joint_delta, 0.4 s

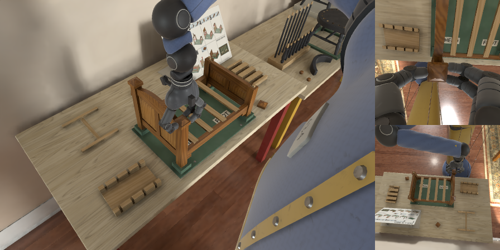R joints 91 63 -118 138 -72 -20 -85, 443 -336 1039, 0 -2 -100, -38 -92 2, 36, tips 0 -30 158, 15 29 159, -15 29 159. Torso joints 947. Base. Camera 206 165 1694, 26 -59 -77, -91 -42 2

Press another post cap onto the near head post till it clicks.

R501499501501499502502509t500495500i500505500m500505500 B500500500
